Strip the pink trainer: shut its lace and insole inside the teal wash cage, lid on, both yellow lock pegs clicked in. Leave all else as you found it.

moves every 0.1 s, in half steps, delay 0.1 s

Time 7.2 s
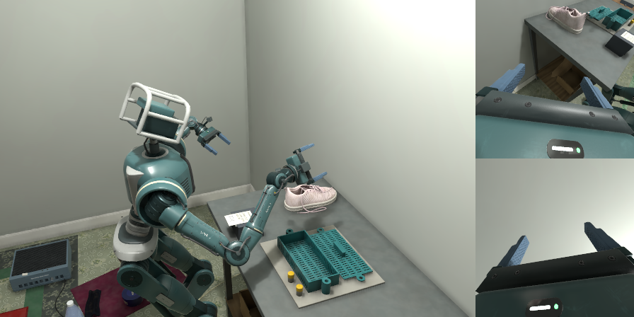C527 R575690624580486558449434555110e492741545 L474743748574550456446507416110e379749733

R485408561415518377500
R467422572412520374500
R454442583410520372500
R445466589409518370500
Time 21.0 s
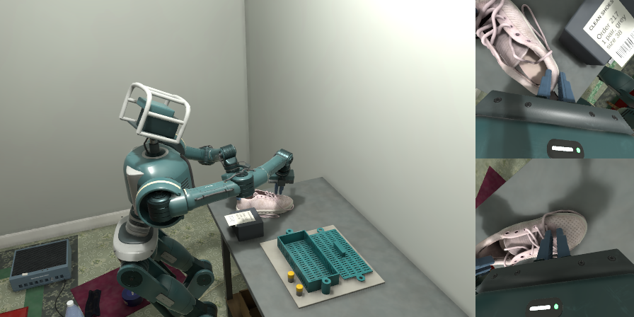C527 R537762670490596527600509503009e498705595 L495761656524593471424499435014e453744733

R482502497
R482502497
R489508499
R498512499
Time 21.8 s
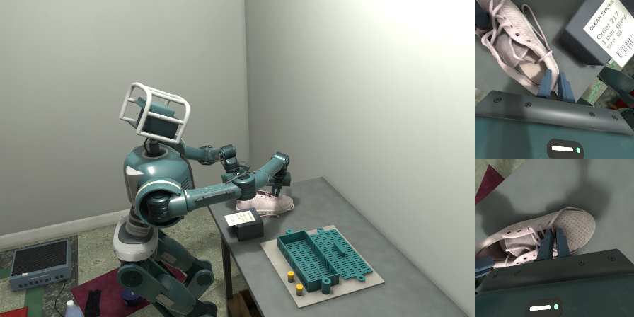C527 R533765669491596527600509503009e499705591 L495761656524593471424499435014e453744733

hold
hold
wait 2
R498488501
R500474500
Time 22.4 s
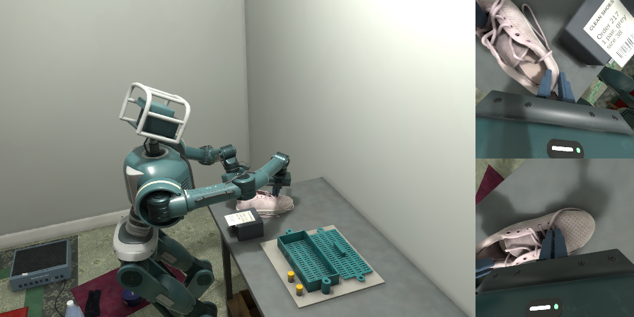C527 R533765670491596527600509503003e499705591 L495761656524593471424499435014e453744733

R502462499499502496500
R502454499500506492500
R502442499499510484500
R502430499501512475500
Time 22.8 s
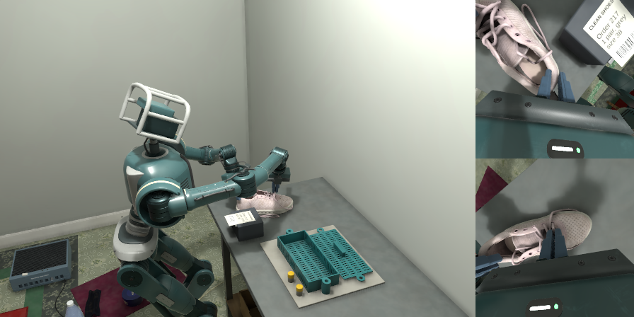C527 R533758670494596527600506501003e500701590 L494761656524593471424500435014e453744733

R502422499502514470500
R502418499502516470500
R501420498505518474500e488430481
R501416498508518477500e485432477
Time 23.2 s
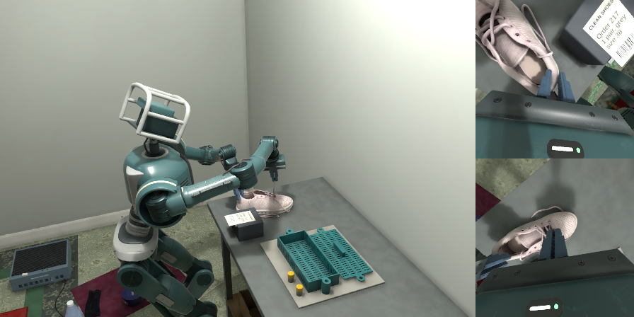C527 R533740670518594527598484489003e499684583 L494760656524593472424500435014e453744733

R502406491513520481500e485438469
R501396489519520486500e485442463
R500390485524522489500
R500386485524522491500
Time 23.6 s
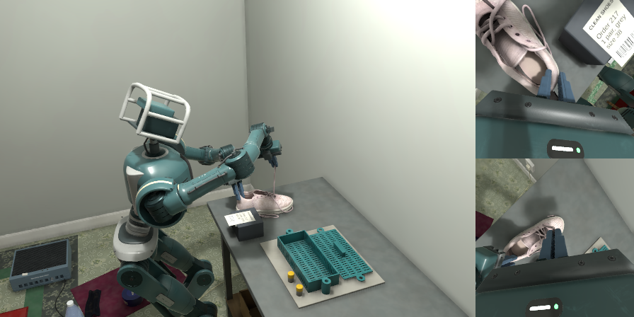C527 R533722668533589532593474475003e496674578 L494760656524593471424500435014e453744733

R500384485526522490500
R500386485526522490500
R499384484527520492500
R499384484527520492500
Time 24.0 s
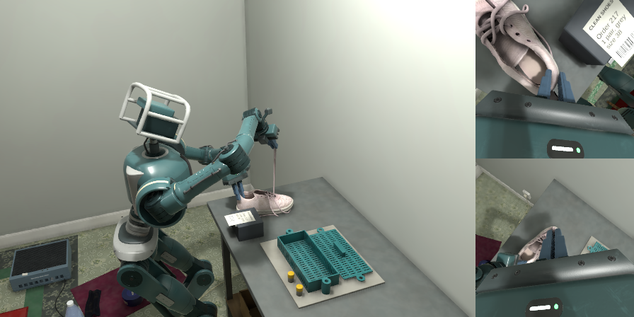C527 R533697665545579542586475455003e492664569 L495760656524593471424500435014e453744733

R501386481529520491500
R500386479529518491500
R499384477527516492500e470464476
R501386477525516493500e467466481
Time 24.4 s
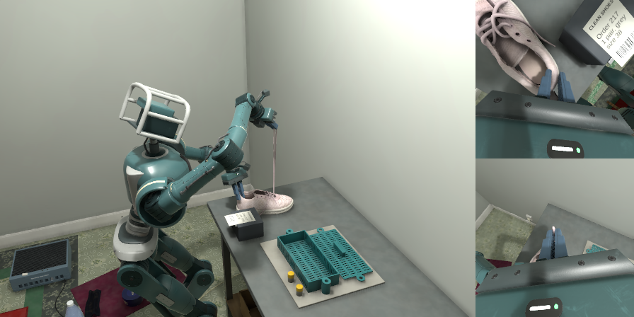C527 R533673660556566550577481439003e486656563 L495760656524593471424500435014e453744733

R499384475525516493500
R498386473525514493500
R499384469527514492500
R499386469527514492500
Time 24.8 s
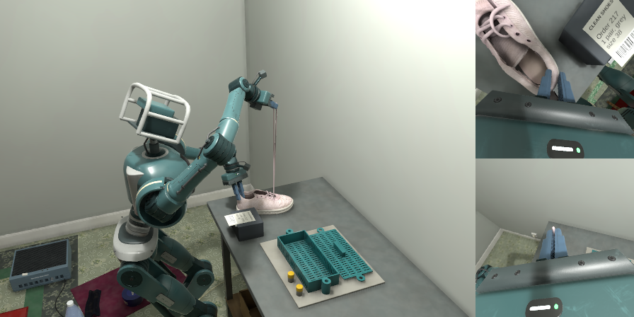C527 R533648655565554554569490428003e480650559 L495760656524593471424500435014e453744733

R500388471525514493500
R500388471525512493500
R499388467524512491500
R501388462524512491500
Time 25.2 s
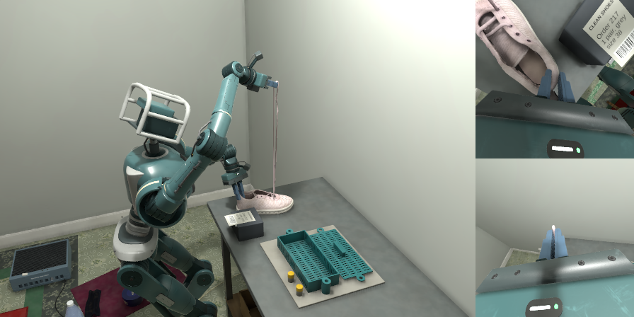C527 R532624648572540556561501421003e474645559 L495760656524593471424500435014e453744733

R506396450519512492500
R514410433512514492500
R522430414506518492500
R530450399498520492500
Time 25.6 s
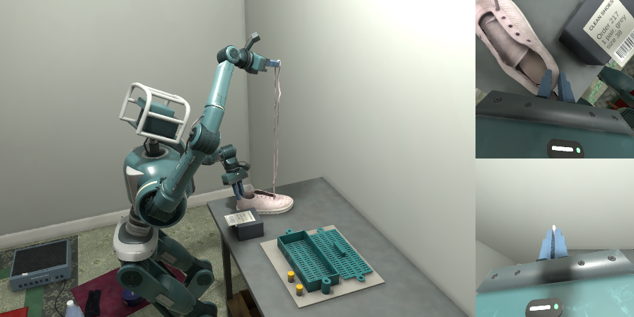C527 R534600635581527553552510415003e468640560 L495760656524593471424499435014e453744733

R536472391488520493500
R538490391482522495500
R542498387482522495500
R539498386481522493500
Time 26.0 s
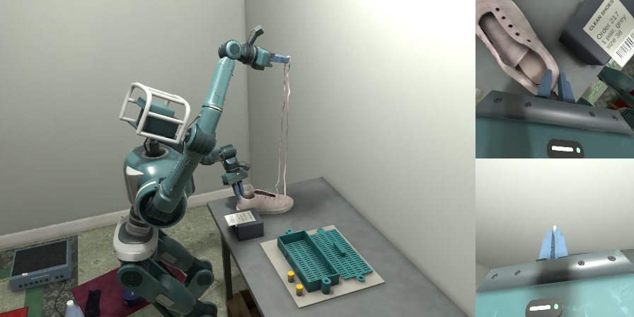C527 R541595615588526540541501409003e467640556 L495760656524593471424499435014e453744733

R541500386479522492500
R538500389479522492500
R538500395481522493500
R534498402483520492500
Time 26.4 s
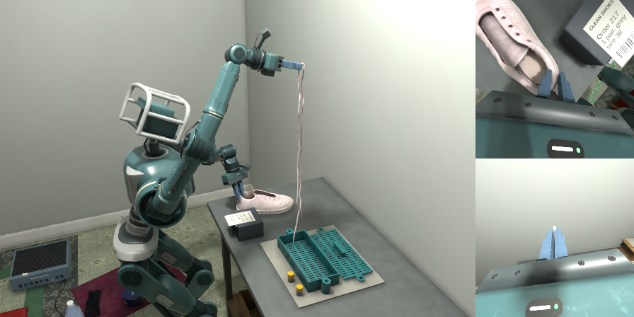C527 R549594591594526521525485404003e466641548 L495760656524593471424499435014e453744733

R529498421486516494500e495504476
R522500435490512495500e496502478
R515498452493510496500
R513498465494506495500
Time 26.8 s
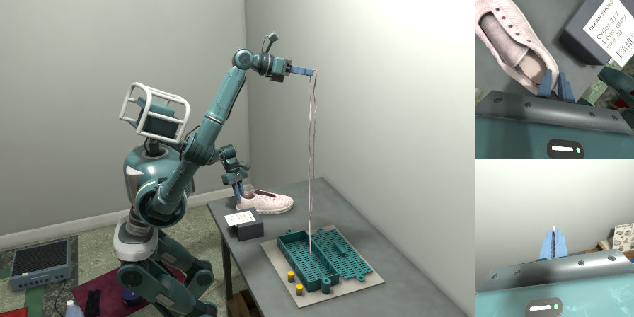C527 R556594573597522507513474404003e466642543 L495760656524593471424499435014e453744733

R508500483
hold
R500500500
hold
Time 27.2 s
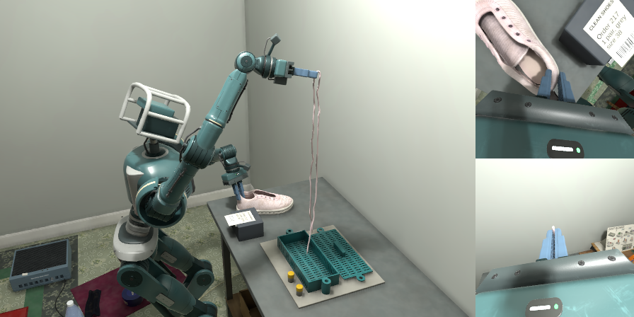C527 R557594568598521504509472405003e466643541 L495760656524593471424499435014e453744733

hold
hold
hold
hold
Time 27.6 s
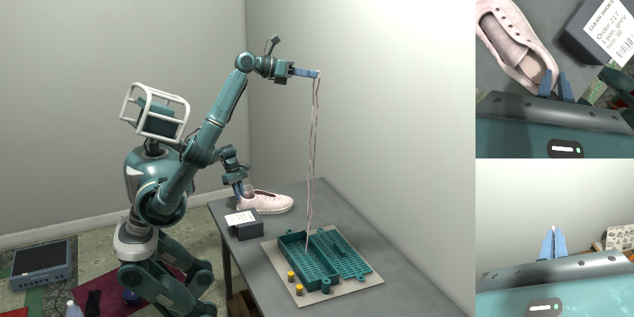C527 R557594568598521504510472405003e466643541 L495760656524593471424499435014e453744733

hold
hold
hold
hold
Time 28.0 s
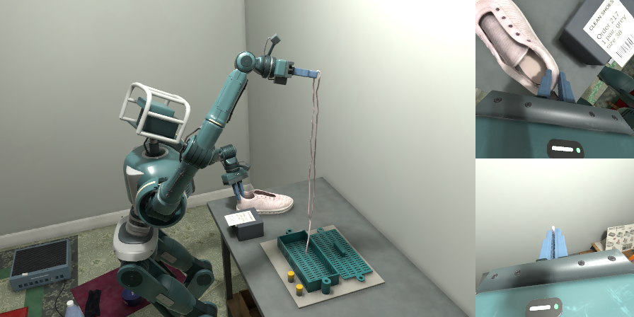C527 R557594568598521504510472405003e466643541 L495760656524593471424499435014e453744733

hold
hold
hold
hold
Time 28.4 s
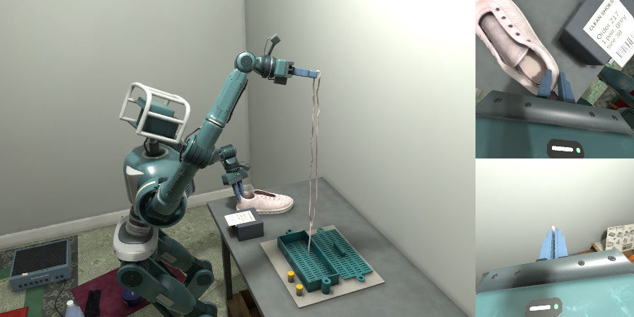C527 R557594568598521504510472405003e466643541 L495760656524593471424499435014e453744733

hold
hold
hold
hold
